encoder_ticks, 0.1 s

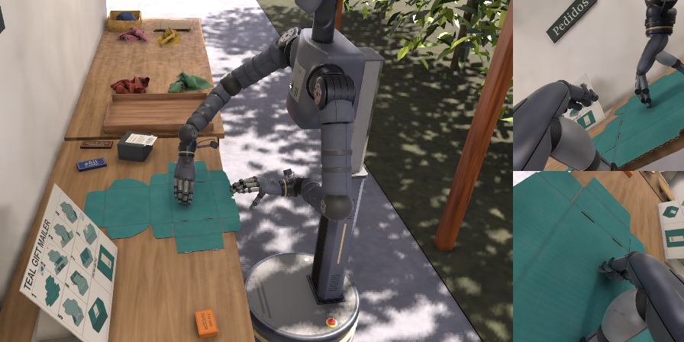R joints 46 28 -79 79 79 -40 -50, 489 -31 14, 10 2 -99, 7 100 3, 96, tips 15 -13 122, 21 106 124, 4 105 125, -13 107 122, -28 104 102. L joints 1 33 -88 104 -87 -88 109, 301 89 65, 78 1 -63, -63 -1 -78, 96, tips 15 12 123, 21 -105 124, 4 -106 126, -13 -107 122, -28 -104 102. Torso joints 809. Base. Camera 565 1479 1062, -18 -83 -53, -98 19 5
2571,2369,1153,2951,2946,1594,1483,96,15,-13,122,21,106,124,4,105,125,-13,107,122,-28,104,102,2058,2423,1043,3230,1061,1043,3285,96,15,12,123,21,-105,124,4,-106,126,-13,-107,122,-28,-104,102,809,0,0,2048

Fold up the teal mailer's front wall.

2567,2351,1146,2915,2947,1590,1471,96,16,-12,123,21,106,124,4,109,126,-13,107,122,-28,104,102,2068,2385,1050,3124,1039,1042,3357,96,15,12,123,21,-106,124,4,-106,126,-13,-107,122,-28,-104,102,808,0,0,2048
